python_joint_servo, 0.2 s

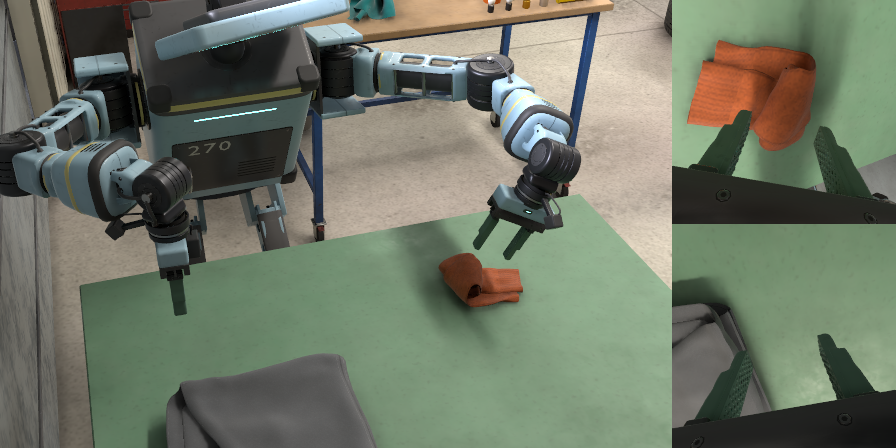R joints 133 33 -90 83 95 -95 -36, 598 -194 164, 9 -1 -100, -99 6 -9, 61. L joints 130 59 -102 69 122 -89 -2, 562 410 97, -8 -43 -90, -18 -88 44, 59. Torso joints 352. Base. Camera 1702 -267 1091, -77 24 -59, 30 95 0
right.servo_j([2.316, 0.577, -1.564, 1.447, 1.652, -1.657, -0.633])
right.gripper.move(0.061)
left.servo_j([2.275, 1.026, -1.774, 1.205, 2.126, -1.547, -0.040])
left.gripper.move(0.059)
torso.move(0.352)
base.move(0.000, 0.000, 0.000)

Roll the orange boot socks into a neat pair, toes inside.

left.servo_j([2.317, 1.030, -1.796, 1.320, 2.029, -1.507, 0.101])
left.gripper.move(0.056)
